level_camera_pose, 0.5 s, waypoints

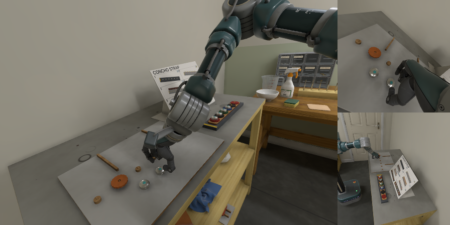R -57 324 373, 0 100 0, -76 0 65, 24, tips 16 20 107, 16 74 107, 6 43 74, -10 40 66, -21 39 59. Base. Camera 352, -3 37 93, 100 9 0
R486581343500600500424500565024t500500500i500500500m500500500r500500500l500500500 B500500500

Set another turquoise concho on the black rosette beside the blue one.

R486588343499600499402500518024t501500500
